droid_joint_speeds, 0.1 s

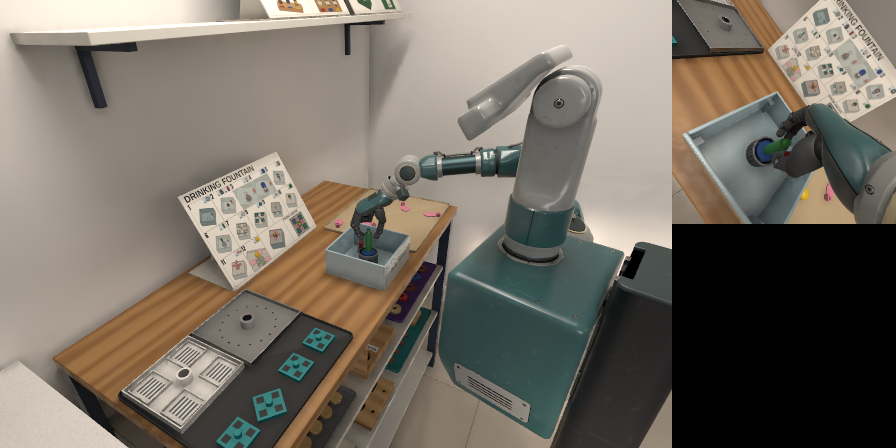R joints 109 71 -116 103 100 -45 -11, 543 -273 991, 0 -1 -100, 80 61 0, 26, tips 15 26 124, 24 67 125, 6 67 125, -10 40 66, -22 39 60. Torso joints 703. Base. Camera -65 493 1565, 61 -63 -48, -73 -68 -3

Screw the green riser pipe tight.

[-0.67, -0.26, 0.77, -0.71, 1.04, -0.88, -2.24, 0.72, 0.000, 0.000, 0.000, 0.000, 0.000, 0.000, 0.000, 0.000, 0.000, 0.000, 0.000, 0.000, 0.000, 0.000, 0.000, 0.004, 0.000, 0.000, 0.00]
